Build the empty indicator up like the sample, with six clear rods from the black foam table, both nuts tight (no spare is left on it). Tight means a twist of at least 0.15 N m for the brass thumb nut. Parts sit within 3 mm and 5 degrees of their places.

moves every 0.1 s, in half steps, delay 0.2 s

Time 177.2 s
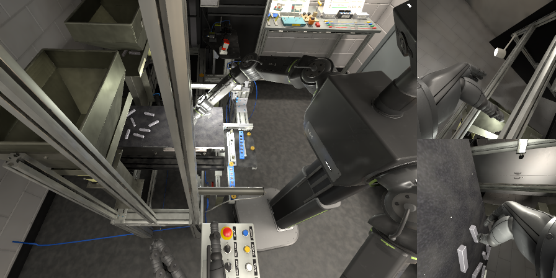C556 R470714408430571510486500401011t512523605i513556606m505536562r491534556l482532550e556631437 L496584260469487594584543533080t513510603i518411604m503411605r489410602l476412586e585650226

R497504499
R493512499
R489522500
R489528500502498499500
R493528499
R497522499t500504500i500497500
Rt500506500i500494500
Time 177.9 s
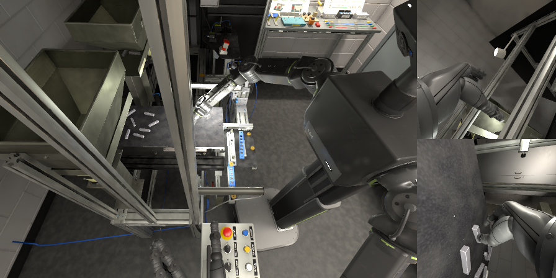C556 R469718408430571510486500401011t512523605i513556606m505536562r491534556l482532550e553634433 L496584260469487594584543533080t513510603i518411604m503411605r489410602l476412586e585650226

R502506499t500506500
Rt500506500i501494500
Rt500505500i501494500
R502500499t500502499i500497499
Rt501506497i501493497m500500499r500500499l500500499
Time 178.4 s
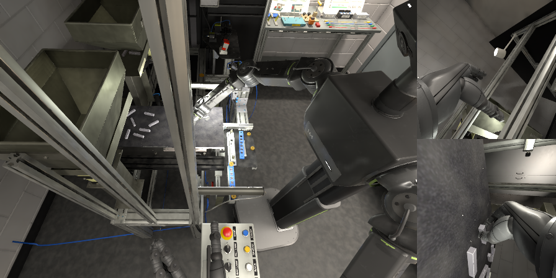C556 R468721408430571510486501401002t512529605i513551606m505536562r491534556l482532550e553636431 L496584260469487594584544533080t513510603i518411604m503411605r489410602l476412586e585650226

Rt502511496i502490496m500500497r500500497l500500498
Rt502513496i502488496
R503492501m500500497l501500498
R504482498t501512496m500500497r500500498l501501498
R509472496500504500500r500500498
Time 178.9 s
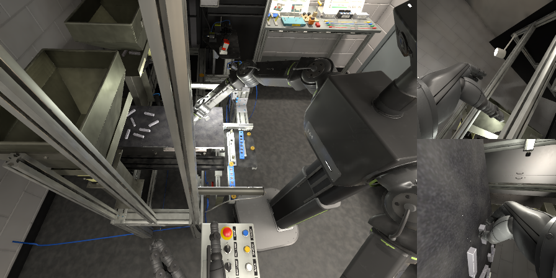C556 R468721408430571510486501401000t513530604i513549605m505536560r492533553l482533548e553636431 L496584260469487594584543533080t513510603i518411604m503411605r489410602l476412586e585650226

R520468491498512501500m500500497r500500498l500500498
R535470485499524503500
R550476479499534503500i502488495m500500497r500500498l500500498
R560484472500540500500
R565488470500544500500
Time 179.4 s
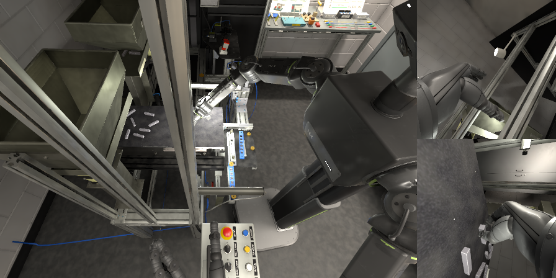C556 R471716407431571515479500402000t513530604i513549606m506537556r492533551l482533546e560634438 L496584260469487594584543533080t513510603i518411604m503411605r489410602l476412586e585650226

R569492473500546500500m500501498r500501498l500501499
R570494481501550502500
R570496485503552501500
R570498485503554501500
R569498483503554501500
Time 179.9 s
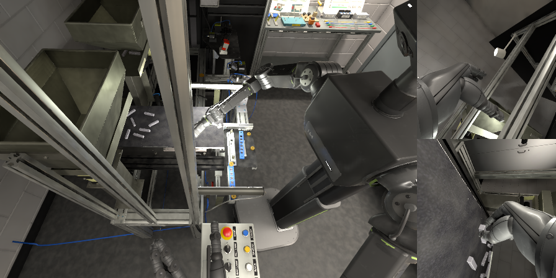C556 R485714401440572536448500415001t512530604i513549605m506538553r492534548l482534544e583650436 L496584260469487594584543533080t513510603i518411604m503411605r489410602l476412586e585650226

R569500479501552502500t502512496r500501499l500501499
R568500477501552502500
R570502474501552502500
R569502473501552502500
R568504471501552502500
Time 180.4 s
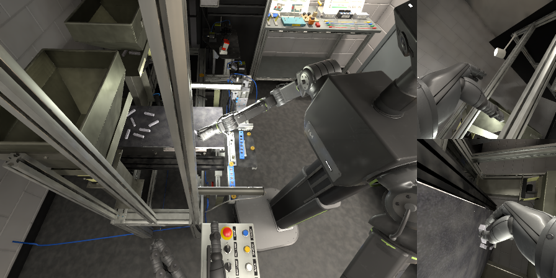C556 R499714398456571555422500438001t513530604i513549605m506538552r492535547l482535543e602665419 L496584260469487594584543533080t513510603i518411604m503411605r489410602l476412586e585650226

R564504472501550502500
R561506474503546501500
R553508477503542501500e531518419
R544510477501536502500e517510449
R535516480501528502500e502506480
